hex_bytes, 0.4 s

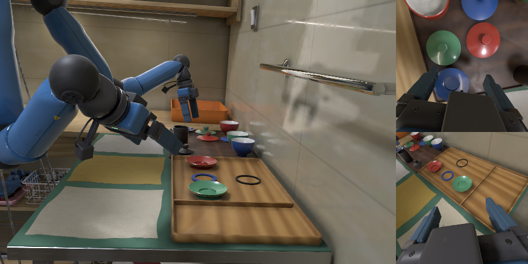R -74 185 723, 50 57 65, 79 0 -61, 94. L -10 277 1533, 26 96 -8, -29 -1 -96, 94. Base. Camera 1159, 1 22 98, 100 -6 0

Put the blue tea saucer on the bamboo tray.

80080080080080080000073075D94B7F97F9813000800800800
